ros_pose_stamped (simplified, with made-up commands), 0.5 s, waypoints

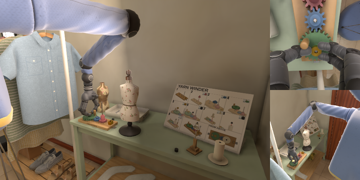R 612 196 52, -1 1 -100, -99 -16 1, 14, tips 0 -19 159, 15 15 160, -15 18 160. Base. Camera 130 -736 469, 69 69 -24, 70 -71 -1
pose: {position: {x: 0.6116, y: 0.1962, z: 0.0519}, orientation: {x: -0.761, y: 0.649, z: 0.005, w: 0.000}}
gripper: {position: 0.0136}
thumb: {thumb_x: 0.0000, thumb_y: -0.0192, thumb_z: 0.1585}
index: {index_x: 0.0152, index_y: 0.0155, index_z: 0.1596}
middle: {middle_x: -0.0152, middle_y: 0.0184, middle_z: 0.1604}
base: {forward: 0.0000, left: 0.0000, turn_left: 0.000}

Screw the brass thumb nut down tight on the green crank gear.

pose: {position: {x: 0.6092, y: 0.1957, z: 0.0528}, orientation: {x: -0.345, y: 0.939, z: 0.002, w: -0.001}}
gripper: {position: 0.0002}
thumb: {thumb_x: 0.0000, thumb_y: -0.0049, thumb_z: 0.1508}
index: {index_x: 0.0152, index_y: 0.0061, index_z: 0.1548}
middle: {middle_x: -0.0152, middle_y: 0.0052, middle_z: 0.1537}
base: {forward: 0.0001, left: 0.0000, turn_left: 0.000}
